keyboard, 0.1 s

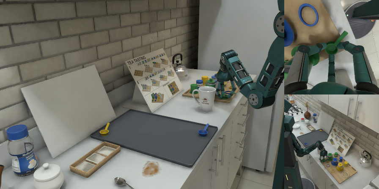R 437 502 1334, 3 100 3, -8 3 -100, 33, tips 0 -25 152, 22 13 152, -22 12 152. Base. Camera 539, -2 34 94, 100 5 0

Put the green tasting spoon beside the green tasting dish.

> d1 x15 thumb 0 -4 0 index 6 3 2 middle -6 4 2
